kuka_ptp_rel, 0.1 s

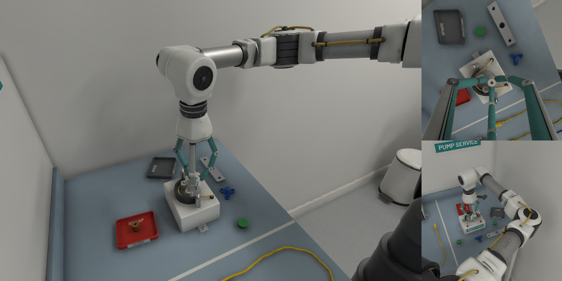R joints 79 15 -81 81 -104 94 74, 528 52 103, 2 -2 -100, -98 17 -3, 15, tips 0 -14 199, 12 7 199, -12 7 199. Torso joints 442. Base. Camera 296 476 550, 34 -76 -56, -91 -41 0

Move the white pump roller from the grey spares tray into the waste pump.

PTP_REL {A1 -0.17, A2 -0.04, A3 -0.11, A4 -0.11, A5 -0.15, A6 -0.20, A7 -0.05}
GRIP(0.8)
